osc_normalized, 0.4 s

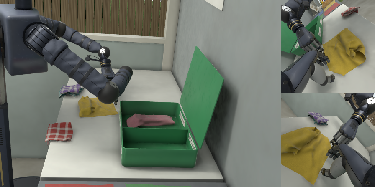R 482 -70 54, 0 0 -100, 11 99 0, 46, tips 15 16 124, 21 77 125, 4 77 125, -13 77 122, -27 79 109. L 492 66 54, 0 0 -100, 15 99 0, 45, tips 15 -17 124, 21 -77 125, 4 -77 125, -12 -77 122, -27 -80 109. Base. Camera -294 -1586 832, 49 78 -39, 86 -50 8

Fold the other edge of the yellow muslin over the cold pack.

[-0.032, -0.041, -0.083, 0.001, 0.000, -0.064, 0.04, 0.000, 0.000, 0.000, 0.000, 0.000, 0.000, 0.000, 0.000, 0.000, 0.000, 0.000, 0.000, 0.000, 0.000, 0.000, -0.007, -0.066, -0.085, 0.004, -0.010, 0.146, 0.06, 0.000, 0.000, 0.000, 0.000, 0.000, 0.000, 0.000, 0.000, 0.000, 0.000, 0.000, 0.000, 0.000, 0.000, 0.000, 0.000, 0.000, 0.000]
